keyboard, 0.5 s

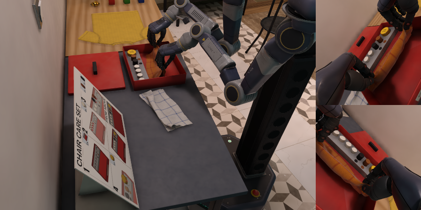R 6 769 1255, -16 99 -4, -88 -16 -44, 0, tips 15 34 124, 20 48 125, 5 46 124, -12 47 122, -27 49 109. L 50 770 1084, -15 99 -4, 96 14 -23, 0, tips 14 -41 125, 22 -52 126, 4 -55 124, -13 -48 122, -27 -49 109. Base. Camera 1633, 2 69 73, 100 -3 0

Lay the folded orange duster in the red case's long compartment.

R> d32 f54 w9 i3 l11 L> d33 f53 w8 i3 l12
